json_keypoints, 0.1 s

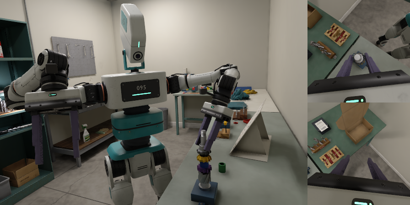R 570 -382 1121, 46 -7 -88, -14 -99 0, 72. L 477 118 1001, -3 -45 -89, -100 6 0, 48. Base. Camera 1089 -342 1325, -90 39 -19, 41 91 -7
{"right": {"points": [514.6, -373.9, 1227.3, 576.6, -336.4, 1121.1, 563.6, -427.5, 1121.3]}, "left": {"points": [480.6, 172.5, 1107.7, 443.4, 120.2, 1000.8, 511.2, 116.0, 1000.8]}, "base": [0.0, 0.0, 0.000]}

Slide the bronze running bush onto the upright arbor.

{"right": {"points": [514.3, -374.0, 1227.3, 576.7, -337.3, 1121.1, 562.6, -428.3, 1121.3]}, "left": {"points": [480.7, 172.8, 1134.9, 443.6, 120.5, 1028.0, 511.4, 116.5, 1028.0]}, "base": [-0.1, 0.0, 0.000]}
